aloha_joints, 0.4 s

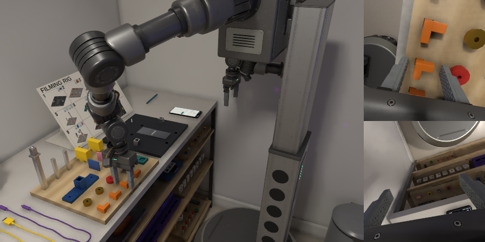R joints -27 6 -12 132 -1 -104 14, 226 -222 97, 0 0 -100, 0 100 0, 110. L joints 66 61 -123 97 -40 -17 38, 330 477 39, -5 3 -100, 99 11 -5, 53. Torso joints 944. Base. Camera -258 1043 703, 46 -75 -48, -86 -51 -2
[1.147, 1.064, -2.148, 1.685, -0.697, -0.291, 0.663, 0.48, -0.470, 0.102, -0.204, 2.297, -0.012, -1.817, 0.240, 1.00, 0.944, 0.000, 0.000, 0.000]

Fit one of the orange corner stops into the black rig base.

[1.127, 1.054, -2.146, 1.664, -0.678, -0.288, 0.658, 0.48, -0.469, 0.102, -0.206, 2.297, -0.014, -1.818, 0.243, 1.00, 0.944, 0.000, 0.000, 0.000]
